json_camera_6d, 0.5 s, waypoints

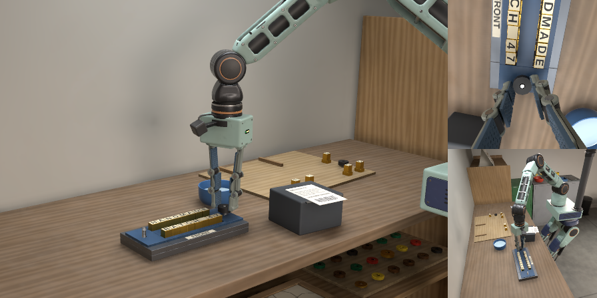R 2 106 1334, -2 97 24, -88 -13 46, 28. Base. Camera 1298, 2 -97 -25
{"arm": {"position": [0.002, 0.106, 1.334], "rotation": [-0.476, 0.204, -0.855, -0.879, -0.133, 0.458], "gripper": 0.028}, "base": [0.000, 0.000, 0.000]}

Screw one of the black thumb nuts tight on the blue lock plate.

{"arm": {"position": [0.002, 0.106, 1.334], "rotation": [-1.000, -0.021, 0.022, 0.026, -0.250, 0.968], "gripper": 0.019}, "base": [0.000, 0.000, 0.000]}
